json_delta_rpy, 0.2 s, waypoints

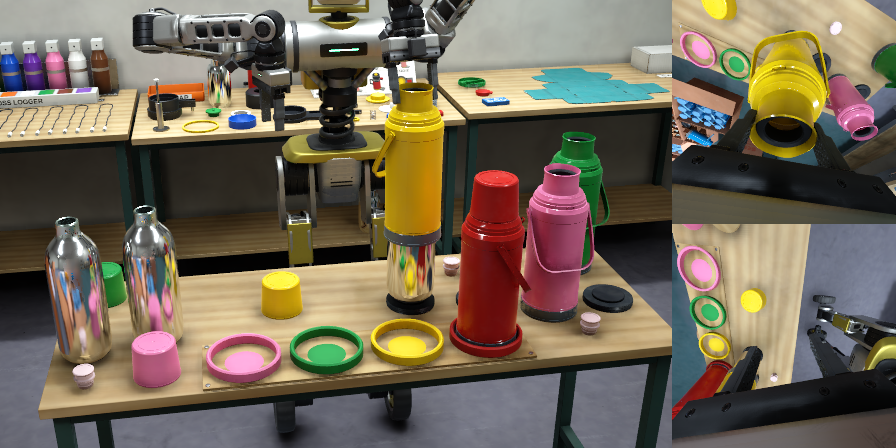R 360 -201 408, 0 0 -100, -96 -30 0, 68. L 510 85 490, 30 5 -95, -17 99 0, 72. Base. Camera 2176 -327 973, -90 13 -41, 15 99 -1

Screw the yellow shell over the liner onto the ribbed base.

{"right": {"position": {"x": -0.1, "y": -0.1, "z": 0.0}}, "left": {"position": {"x": -1.0, "y": 0.1, "z": -54.0}, "rotation": {"roll": 0.1, "pitch": 0.2, "yaw": 0.0}, "grip": 0.57}, "base": {"forward": 0.2, "left": -0.1, "turn_left": 0.0}}
